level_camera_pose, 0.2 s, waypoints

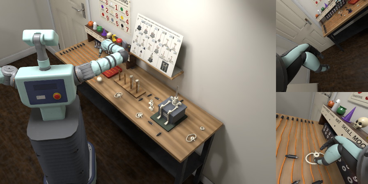R -312 1330 1887, -38 93 -3, -4 2 100, 19, tips 13 18 105, 13 62 106, 6 37 62. L -1014 1159 1584, 1 100 0, -47 0 -88, 14, tips 13 -21 105, 13 -58 106, 6 -37 62. Base. Camera 1409, 1 68 73, 100 -1 0
R422832722462593497496502600019t500500500i500500500m500500500 L247790646501600500453500412014t500500500i500500500m500500500 B500500500

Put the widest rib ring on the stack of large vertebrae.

R426837728463593495489501599019m500500499 L246790646501600500453500412014
